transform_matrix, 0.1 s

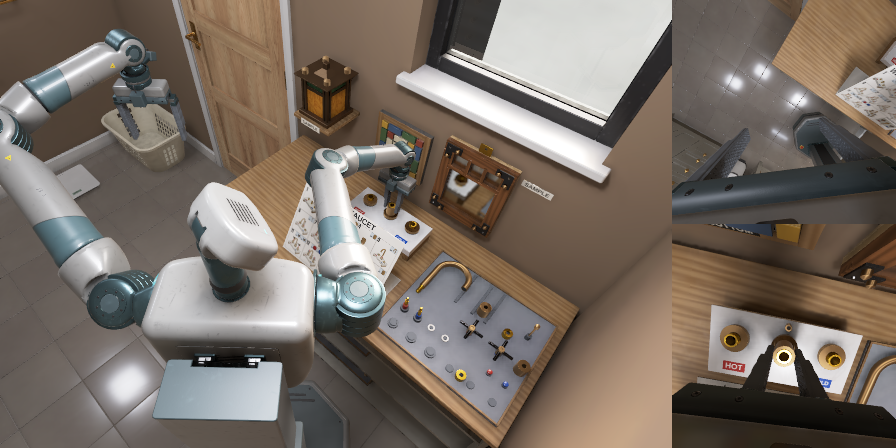R 702 -404 120, 0 0 -100, -62 -78 0, 37. L 605 323 514, 0 0 -100, 0 -100 0, 128. Base. Camera -328 -185 1279, 63 -1 -78, 2 -100 2
right matrix: 0.785 -0.620 -0.001 0.702 -0.620 -0.785 0.002 -0.404 -0.002 -0.001 -1.000 0.120; gripper: 0.037
left matrix: 1.000 0.001 -0.002 0.605 0.001 -1.000 -0.001 0.323 -0.002 0.001 -1.000 0.514; gripper: 0.128
base: 0.000 0.000 0.000

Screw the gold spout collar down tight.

right matrix: 0.811 -0.585 -0.002 0.703 -0.585 -0.811 0.001 -0.405 -0.003 0.000 -1.000 0.120; gripper: 0.047
left matrix: 1.000 0.000 -0.001 0.605 0.000 -1.000 0.000 0.323 -0.001 0.000 -1.000 0.514
